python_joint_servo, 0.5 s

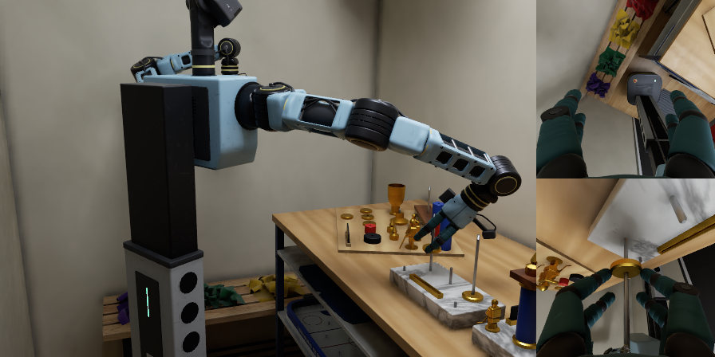R joints 98 97 -124 61 -53 99 -53, 242 -570 115, -13 63 -76, -98 -20 0, 36, tips 19 -26 132, 19 27 131, -19 23 131, -19 -23 131. L joints 117 66 -90 122 -67 105 -32, 369 240 343, 0 0 -100, 0 -100 0, 112, tips 19 66 131, 19 -66 131, -19 -66 131, -19 66 131. Torso joints 785. Base. Camera -836 -1069 534, 71 67 -23, 68 -73 -1
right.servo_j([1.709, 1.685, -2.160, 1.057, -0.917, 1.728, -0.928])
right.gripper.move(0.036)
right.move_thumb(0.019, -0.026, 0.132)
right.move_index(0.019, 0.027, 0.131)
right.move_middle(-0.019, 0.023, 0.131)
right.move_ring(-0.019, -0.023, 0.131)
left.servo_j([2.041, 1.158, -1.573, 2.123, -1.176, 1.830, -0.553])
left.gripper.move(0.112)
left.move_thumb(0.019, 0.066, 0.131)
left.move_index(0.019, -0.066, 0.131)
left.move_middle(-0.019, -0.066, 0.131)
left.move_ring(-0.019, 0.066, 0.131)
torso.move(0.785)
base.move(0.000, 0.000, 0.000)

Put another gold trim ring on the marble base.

right.servo_j([1.547, 1.526, -2.338, 0.920, -0.659, 1.576, -1.096])
right.gripper.move(0.022)
right.move_thumb(0.019, -0.024, 0.131)
right.move_index(0.019, 0.024, 0.130)
